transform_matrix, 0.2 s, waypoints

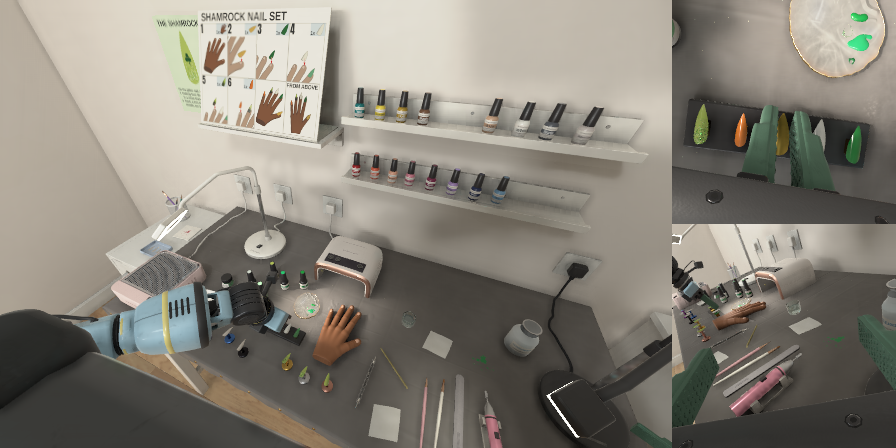R 345 -383 162, 57 82 -7, 82 -57 -9, 110. L 443 309 34, 41 -4 -91, -15 -99 -3, 11. Base. Head 19 38. Camera 113 28 692, 75 26 -61, 32 -95 0
right matrix: 0.114 0.815 0.568 0.345 0.009 -0.573 0.820 -0.383 0.993 -0.089 -0.073 0.162; gripper: 0.110
left matrix: 0.902 -0.150 0.406 0.443 -0.149 -0.988 -0.036 0.309 0.406 -0.028 -0.913 0.034; gripper: 0.011
base: 0.000 0.000 0.000
head: 0.330 0.661

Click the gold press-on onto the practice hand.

left gripper: 0.001
head: 0.328 0.662
